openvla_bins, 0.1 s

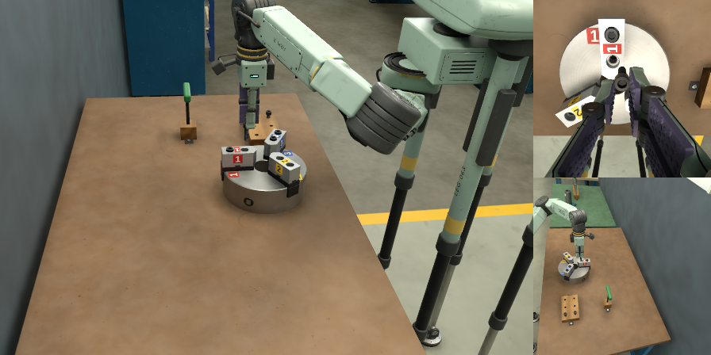R -38 -132 1160, -5 83 56, -16 -56 81, 14. Base. Camera 1544, 5 -83 -55

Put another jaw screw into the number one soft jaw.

127 132 128 128 128 128 21 128 128 128
